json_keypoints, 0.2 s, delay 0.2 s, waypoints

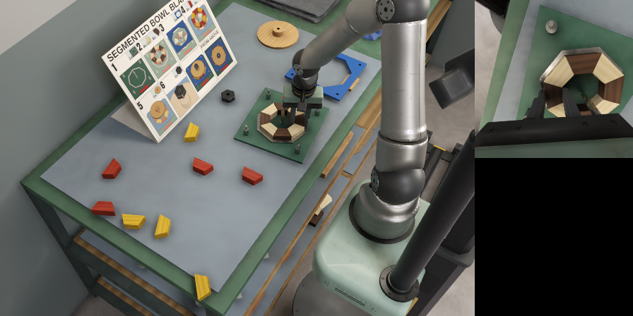R 379 -188 45, -1 0 -100, 87 50 -1, 29. Camera -18 739 1162, 34 -50 -80, -84 -55 -1
{"arm": {"points": [379.9, -187.6, 165.0, 357.9, -199.7, 45.2, 400.2, -175.5, 44.9]}}

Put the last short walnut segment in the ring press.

{"arm": {"points": [379.8, -187.5, 165.9, 350.7, -203.6, 46.1, 407.2, -171.3, 45.7]}}
